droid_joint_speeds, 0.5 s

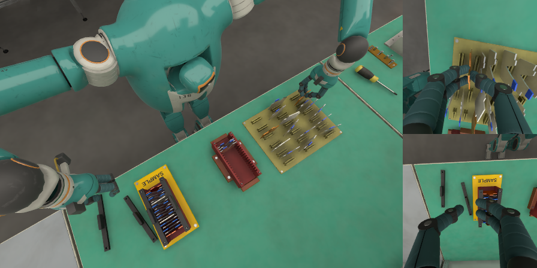R joints 80 104 -53 117 112 -98 -54, 342 -389 236, 0 0 -100, 0 100 0, 21, tips 0 -20 145, 12 18 147, -12 18 147. L joints 117 96 -125 115 -77 65 38, 362 401 71, -5 -1 -100, 99 11 -5, 0, tips 0 6 145, 12 -7 146, -12 -7 146. Torso joints 480. Base. Camera 500 -175 713, -32 17 -93, 53 85 -3

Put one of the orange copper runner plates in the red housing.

[0.00, 0.00, 0.00, 0.00, 0.00, 0.00, 0.00, 0.83, 0.000, 0.000, 0.000, 0.000, 0.000, 0.000, 0.000, 0.000, 0.000, 0.24, -0.15, 0.29, 0.19, 0.21, 0.35, 0.37, 1.00, 0.000, 0.000, 0.000, 0.000, 0.000, 0.000, 0.000, 0.000, 0.000, 0.000, 0.000, 0.000, 0.000]
